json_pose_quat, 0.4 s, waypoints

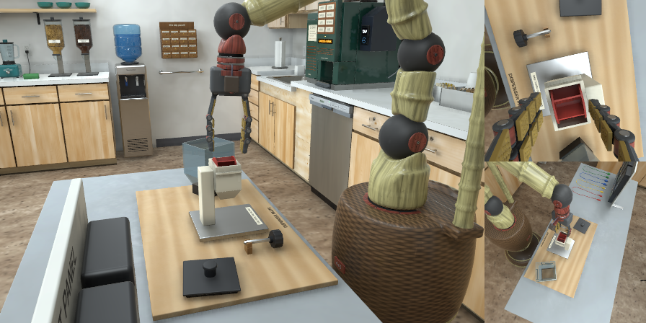R 532 13 235, 6 1 -100, 99 -14 6, 64. Camera 744 945 496, -24 -92 -31, -97 26 -1
{"arm": {"position": [0.532, 0.013, 0.235], "rotation": [0.017, 0.754, 0.656, 0.025], "gripper": 0.064}}

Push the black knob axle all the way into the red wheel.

{"arm": {"position": [0.505, 0.070, 0.220], "rotation": [0.039, 0.874, 0.477, 0.082]}}
